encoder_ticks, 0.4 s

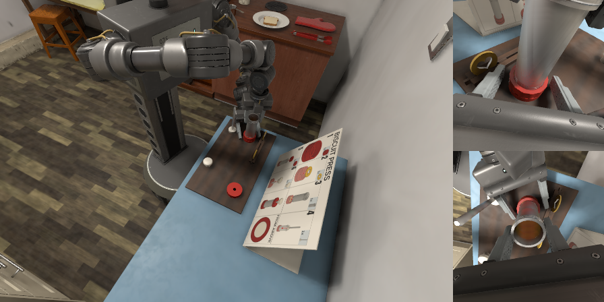R joints 109 -15 -109 88 -67 20 -121, 443 94 132, 0 0 -100, 71 70 0, 50. L joints 7 37 -48 130 -1 -42 -147, 443 94 26, 71 -57 -41, -63 -78 0, 77. Torso joints 676. Base. Camera 760 -488 790, -36 47 -81, 75 66 5
3292,1876,807,3047,1291,2272,674,50,2123,2473,1504,3524,2031,1571,374,77,676,0,0,2048

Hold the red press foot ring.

3287,1874,804,3044,1294,2268,674,40,2123,2472,1504,3523,2031,1570,373,38,676,0,0,2048
